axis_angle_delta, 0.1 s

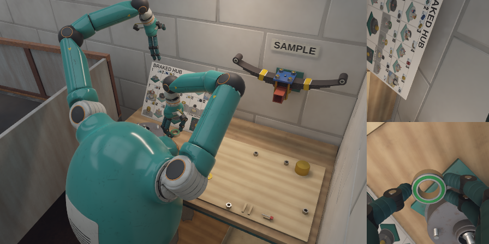R 326 103 164, 0 -1 -100, -98 22 0, 37, tips 0 -27 145, 12 26 147, -12 27 147. L 518 355 439, 48 10 -87, 76 44 47, 126, tips 0 86 138, 12 -85 140, -12 -86 139. Base. Camera -404 -648 1010, 57 55 -61, 67 -74 -4

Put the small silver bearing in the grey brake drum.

right position: -1.6 5.1 1.1; rotation: 0.02 -0.01 1.00 10.5; gripper: 2.2; thumb: 0.0 0.9 -0.2; index: 0.0 -0.8 -0.2; middle: 0.0 -0.6 -0.2
left position: 0.0 0.0 0.0; thumb: 0.0 0.0 0.0; index: 0.0 0.1 0.1; middle: 0.0 0.0 0.0
base: 0.0 0.0 0.0
